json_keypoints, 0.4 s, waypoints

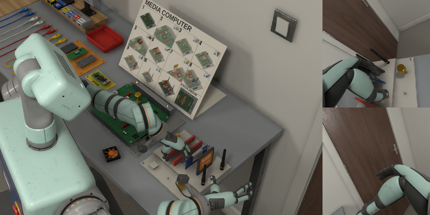R 440 -177 257, 72 60 -34, 67 -74 11, 81, tips 13 -10 103, 18 89 104, 3 90 105. L 413 66 97, 0 0 -100, -86 51 0, 35, tips 12 -15 104, 18 -63 105, 3 -63 105. Base. Camera -85 -733 1306, 34 61 -72, 88 -48 1
{"right": {"points": [353.2, -249.2, 298.1, 406.2, -140.1, 251.0, 473.3, -214.2, 262.4], "thumb": [12.6, -10.3, 103.3], "index": [17.8, 89.0, 104.3], "middle": [3.4, 89.6, 105.3]}, "left": {"points": [413.1, 65.2, 217.2, 389.9, 79.6, 97.1, 437.0, 51.4, 97.2], "thumb": [12.5, -15.4, 104.3], "index": [17.7, -62.7, 104.9], "middle": [2.9, -63.0, 105.0]}, "base": [0.0, 0.0, 0.000]}

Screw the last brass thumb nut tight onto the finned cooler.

{"right": {"points": [353.1, -250.2, 297.9, 406.0, -141.0, 250.9, 473.2, -215.0, 262.4]}, "left": {"points": [405.6, 7.8, 192.0, 380.0, 15.9, 71.8, 433.3, -0.3, 72.3], "thumb": [12.6, -15.1, 104.4], "index": [17.7, -63.7, 104.9], "middle": [3.0, -63.1, 105.0]}}
